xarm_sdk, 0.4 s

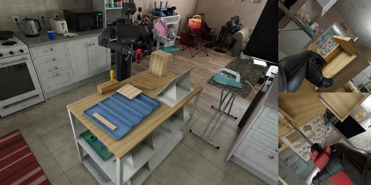R 752 -49 1075, 100 4 -3, -4 100 -8, 31, tips 13 -3 105, 21 44 100, 4 38 100, -12 40 99, -24 48 90. L 425 269 910, 71 -70 0, -70 -71 0, 44, tips 13 -11 105, 17 -67 105, 4 -67 105, -10 -68 102, -23 -70 91. Base. Camera 2029 -510 1646, -77 29 -57, 30 95 7
right.set_servo_cartesian([751.7, -48.7, 1074.8, -107.0, 85.0, -104.7])
right.set_gripper_position(331)
right.move_thumb(13.1, -2.7, 105.5)
right.move_index(21.3, 44.4, 99.9)
right.move_middle(3.8, 38.2, 99.9)
right.move_ring(-12.1, 39.8, 98.8)
right.move_little(-23.7, 47.9, 89.5)
left.set_servo_cartesian([424.7, 268.8, 910.4, -59.1, -90.0, -165.4])
left.set_gripper_position(461)
left.move_thumb(12.6, -11.1, 104.5)
left.move_index(17.3, -67.4, 105.4)
left.move_middle(3.7, -67.5, 105.3)
left.move_ring(-10.3, -68.1, 102.2)
left.move_little(-22.7, -70.2, 91.3)
base.move(0.0, 0.0, 0.0)

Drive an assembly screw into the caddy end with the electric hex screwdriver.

right.set_servo_cartesian([704.4, 36.4, 1132.3, -77.9, 86.4, -57.7])
right.set_gripper_position(175)
right.move_thumb(9.7, 22.8, 107.8)
right.move_index(16.3, 31.6, 92.8)
right.move_middle(4.6, 31.4, 94.8)
right.move_ring(-8.5, 31.6, 93.2)
right.move_little(-20.3, 41.5, 86.5)
left.set_servo_cartesian([428.7, 265.3, 910.1, -30.4, -89.9, -194.1])
left.set_gripper_position(462)
left.move_thumb(12.6, -11.0, 104.5)
left.move_middle(3.7, -67.4, 105.4)
left.move_ring(-10.3, -68.0, 102.2)
